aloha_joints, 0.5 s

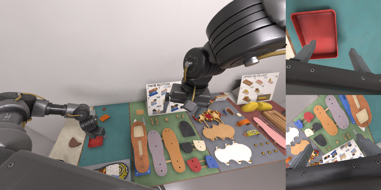R joints 141 11 -115 126 -49 32 -154, 378 -81 1261, 0 0 -100, 0 100 0, 110. L joints 66 61 -112 114 -53 -26 -37, 337 393 854, 0 -1 -100, 12 -99 1, 84. Torso joints 879. Base. Camera 130 18 1577, 69 15 -71, 22 -98 0
[1.159, 1.061, -1.956, 1.981, -0.927, -0.457, -0.650, 0.77, 2.453, 0.190, -2.006, 2.193, -0.857, 0.566, -2.693, 1.00, 0.879, 0.000, 0.000, 0.000]

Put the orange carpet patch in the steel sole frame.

[1.202, 0.950, -1.835, 1.525, -0.993, -0.190, -0.157, 0.77, 2.451, 0.189, -2.006, 2.194, -0.857, 0.565, -2.691, 1.00, 0.879, 0.000, 0.000, 0.000]
